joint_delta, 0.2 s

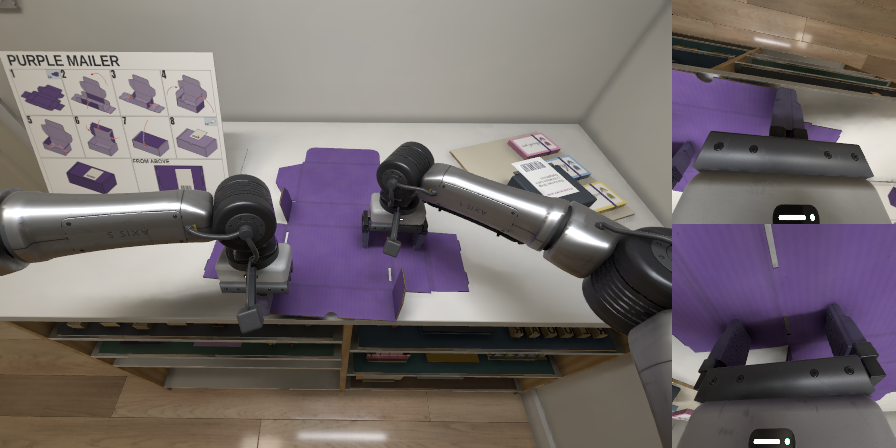R joints 86 23 -92 78 -89 88 -124, 595 -106 16, -8 0 -100, 3 100 0, 94. L joints 100 34 -103 111 -70 84 -107, 432 118 70, -26 0 -97, 0 100 0, 0. Torso joints 361. Base. Head 1 52. Camera 236 1 523, 62 1 -79, 2 -100 0

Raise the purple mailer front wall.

R488498494495501497484501 L511496506483485504491501 T499 B500500500 E501500
